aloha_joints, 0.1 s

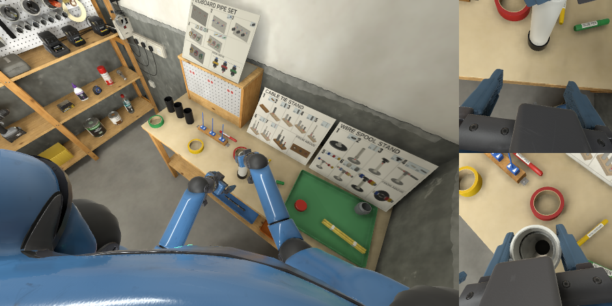R joints -28 12 85 0 -58 0, 581 54 172, 55 29 -78, 47 -88 0, 61. L joints -7 -17 110 15 -59 -26, 448 117 143, 54 -30 -79, -49 -87 0, 94. Torso joints 831. Base. Camera 99 16 944, 53 12 -84, 22 -98 0
[-0.128, -0.291, 1.925, 0.268, -1.026, -0.448, 1.00, -0.496, 0.205, 1.480, -0.005, -1.009, 0.006, 0.65, 0.831, 0.000, 0.000, 0.000]

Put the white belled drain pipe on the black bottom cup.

[-0.128, -0.291, 1.925, 0.268, -1.025, -0.448, 1.00, -0.496, 0.204, 1.482, -0.005, -1.010, 0.006, 0.79, 0.831, 0.000, 0.000, 0.001]
